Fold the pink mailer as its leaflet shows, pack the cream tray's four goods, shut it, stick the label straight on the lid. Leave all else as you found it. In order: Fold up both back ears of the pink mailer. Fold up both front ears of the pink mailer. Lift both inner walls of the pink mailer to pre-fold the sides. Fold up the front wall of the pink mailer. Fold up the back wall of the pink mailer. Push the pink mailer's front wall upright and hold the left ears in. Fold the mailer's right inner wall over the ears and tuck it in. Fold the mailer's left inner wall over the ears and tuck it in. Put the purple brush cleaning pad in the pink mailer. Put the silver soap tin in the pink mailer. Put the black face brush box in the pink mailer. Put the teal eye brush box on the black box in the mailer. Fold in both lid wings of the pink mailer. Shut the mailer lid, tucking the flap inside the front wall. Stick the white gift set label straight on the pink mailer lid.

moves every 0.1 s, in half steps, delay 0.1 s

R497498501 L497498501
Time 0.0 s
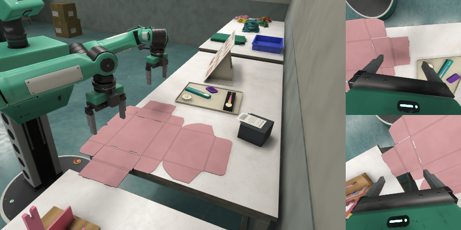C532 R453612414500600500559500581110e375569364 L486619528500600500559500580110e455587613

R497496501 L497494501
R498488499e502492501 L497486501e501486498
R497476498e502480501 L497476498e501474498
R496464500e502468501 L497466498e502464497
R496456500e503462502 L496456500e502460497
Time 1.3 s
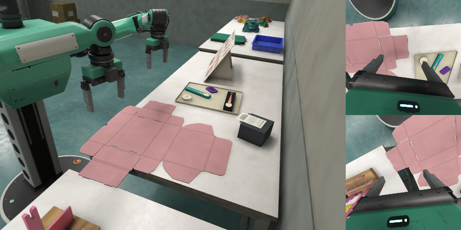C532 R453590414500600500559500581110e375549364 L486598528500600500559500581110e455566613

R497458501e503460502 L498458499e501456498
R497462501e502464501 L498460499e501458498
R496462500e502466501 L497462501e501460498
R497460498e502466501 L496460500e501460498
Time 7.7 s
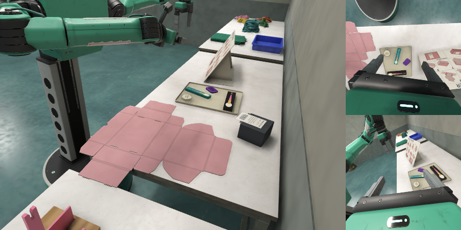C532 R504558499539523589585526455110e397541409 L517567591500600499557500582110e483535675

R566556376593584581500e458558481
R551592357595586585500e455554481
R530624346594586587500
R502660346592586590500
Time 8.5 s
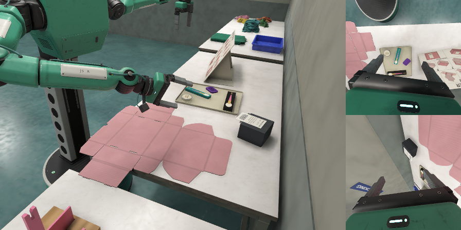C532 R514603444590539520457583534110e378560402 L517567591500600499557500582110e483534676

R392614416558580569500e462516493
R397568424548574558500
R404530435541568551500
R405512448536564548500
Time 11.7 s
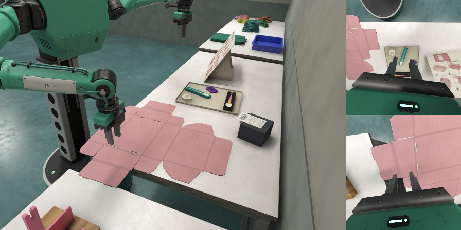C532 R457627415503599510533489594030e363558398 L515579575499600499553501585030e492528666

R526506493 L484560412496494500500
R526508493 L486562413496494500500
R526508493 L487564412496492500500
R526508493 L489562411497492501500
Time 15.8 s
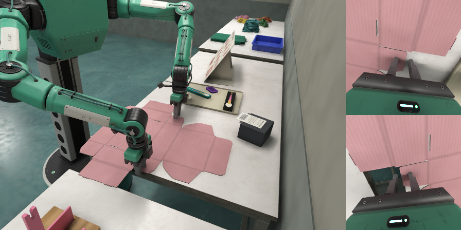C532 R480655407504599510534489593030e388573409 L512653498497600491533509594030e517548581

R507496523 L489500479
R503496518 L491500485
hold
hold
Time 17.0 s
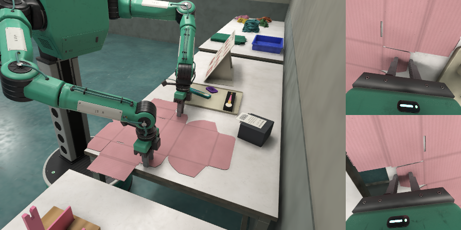C532 R486653417503600509534491594030e393573411 L516652503497600491533510594030e518547586

R501474510 L495474492
R503462514507498497500 L496462488494500501500
R506456520512498496500 L492454483488500504500
R510452530515500495500e502484497 L488450474485500505500
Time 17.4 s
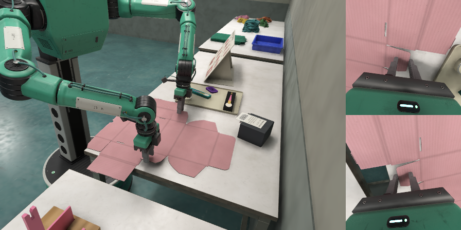C532 R486648418504599511533489594030e392571411 L516647502496599489533511594030e518544587

R512452538516500493500 L485450467482500506500
R515456544519500493500 L484454457481500507500
R516466550520500494500 L482464453481500507500e499498497
R517476556520500494500 L480474445481500507500
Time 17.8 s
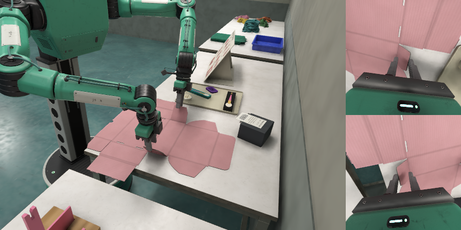C532 R488638424508597521533478592030e391568409 L514637496492597479533523592030e518542591

R520484559519500493500 L478482441480500506500
R520496562519500493500 L478496441481500507500
R520506562519500493500 L478506441481500507500
R519518557515500495500 L478520444485500505500
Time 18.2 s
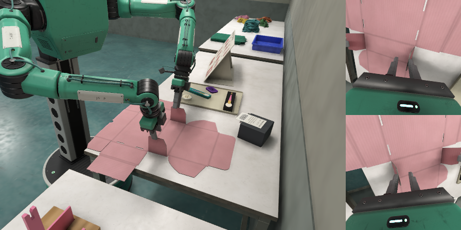C532 R492634436513594533532465588029e393571410 L509633484488594467531535588029e518543588

R517530553508500498500e521520520 L481532451e494530456
R515534547 L483536456e490524451
R511536540 L484538464
R505544529 L487544475
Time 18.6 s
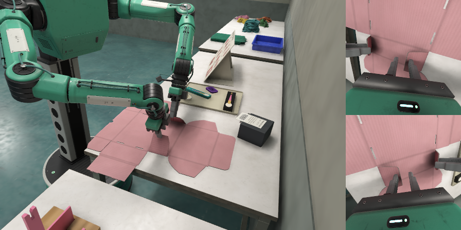C532 R496640446514592538531460586030e396574414 L506640474486592462531540586030e517549580

R505546522 L491544485
R503538511 L494538491
R501522503 L498522499
R493484489 L503484514
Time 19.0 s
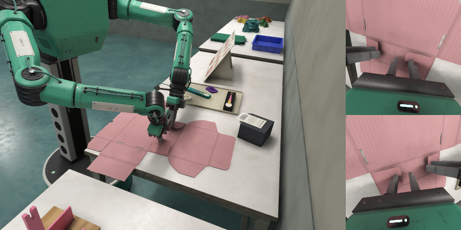C532 R497649450514592538531460586030e398579417 L505648470486592462531540586029e515555575

R488446474 L510446530e511468535
R483432459 L515432544e514458546
R480438450497500501500 L516438554503500499500e512458550
R478444441491500504500 L519446561508500498500
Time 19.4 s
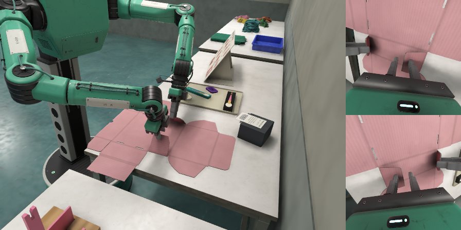C532 R495640443514592538531460586030e395576414 L507639477487592462531540586030e517550581

R476450440487500506500 L521450560514500497500
R484470462 L512470541511500497500
R492488486 L504488517
R498498499
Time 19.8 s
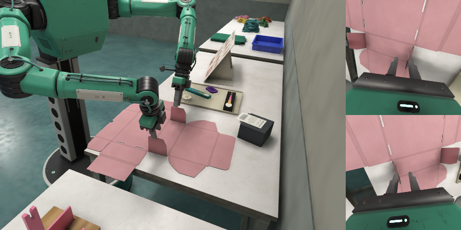C532 R491632433511594532532466588030e392570410 L510631487489594468531534589030e518542590

R499498502498500499500
hold
hold
hold
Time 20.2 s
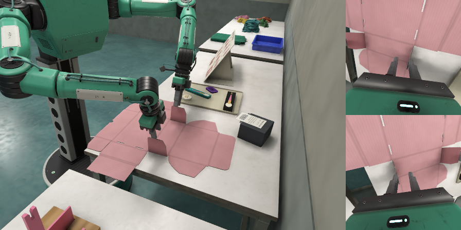C532 R491632433512594531532467589030e392570410 L511631487488594469531533589030e518542590

L499498502
R477498507499500502500e488494493 L478498510501500498500
R435498518496498502500e454492476 L439496526504500498500
R400500520494500501500e427494466 L410498543507500497500
R387508515492500502500e414496468 L403504557508500495500
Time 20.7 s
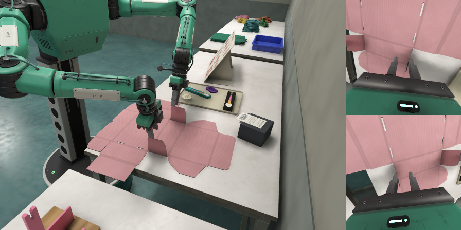C532 R486632435511595530532468589030e387568407 L506631489489595470531532589030e518540590

R389514504491500504500e415496473 L410514564509500496500
R392522499490500505500e419496478 L418520571511500497500
R393524497490500505500 L421524573511500497500
R390524495490500505500 L418522574512500496500e501498498
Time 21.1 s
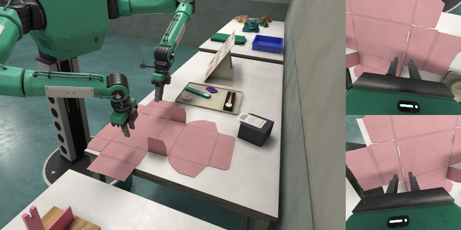C532 R463635436509597523533475591030e368567401 L487634502492597476532525591030e518536592

R390522495490500505500 L420522572512500496500e498504487
R393524494488500504500 L420524572512500496500e500512486
R408540497488498504500 L431540565512500496500e500534481
R429562496490500505500e470504503 L447564552511500497500e502572489
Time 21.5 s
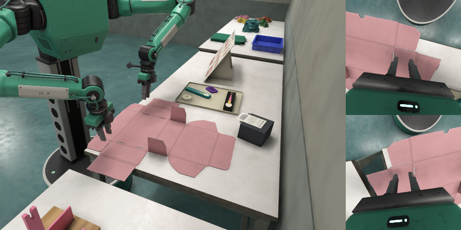C532 R441640434506599515533483593030e350565398 L470639517495599484533517593030e518537591

R454570498492500505500e483518504 L467572534510500499500e498582492
R481554500496500502500e499526506 L486558515
R494532506e507520504 L496532502
R499516509 L496514495
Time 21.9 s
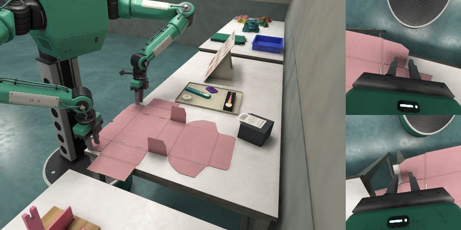C532 R431652434504599510534489594030e344568399 L463651524496599490533510594030e518550589

R504504512 L494504491
R506502520 L493500484
R507502523 L493500484
hold
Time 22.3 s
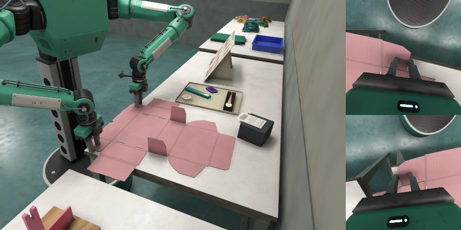C532 R431654435503600509534491594030e346569399 L462653522497600491533510594030e518552586

hold
hold
R503494511 L499494494
R502486508 L499488497
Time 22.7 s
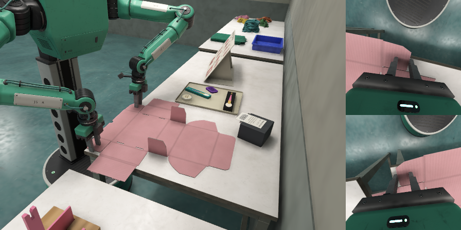C532 R431654435503600508534492594031e347570399 L462653522497600493533508594031e517552585

R502476508 L498478496
R503468511 L497470493
R504462517507500497500 L496460488492500502500
R508456521512500496500 L493454481486500503500e504474517
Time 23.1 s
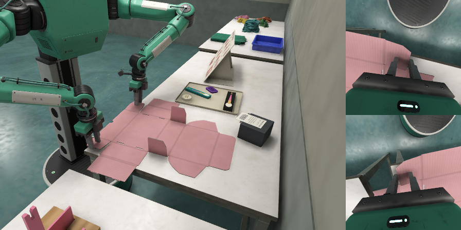C532 R431650436503600509534491594030e346568399 L462649522497600491533509594030e518550587

R510452530516500493500 L490452475483500504500
R512452538518500494500 L488454467482500506500
R514458546519500493500 L486458458481502507500
R517464553519498493500 L483462452481500507500
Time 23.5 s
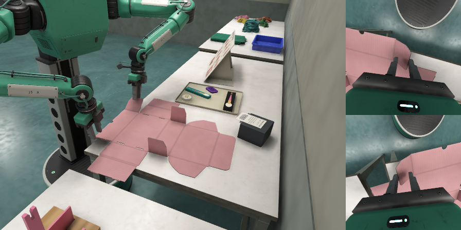C532 R433640440506598518534481592030e344566398 L460639517494598482533519593030e518545589

R520472559520498494500 L480472445480500506500
R521482560520500494500 L479482442480500506500e500510486
R520494562520500494500 L479494440479500508500e497520479
R522504563519500493500e521518504 L479506440481500507500
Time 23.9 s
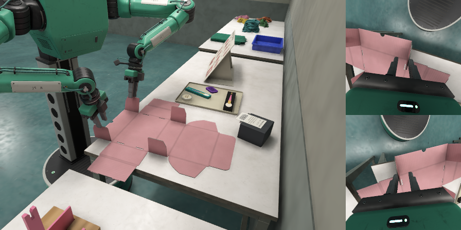C532 R436634451511595530532468589030e346566398 L456633506490595470532532589029e518545588

R520518559513500494500e527520505 L480520445487500506500
R520530555509500496500 L482530449492500502500
R517536548 L484536457
R512538538 L485538467
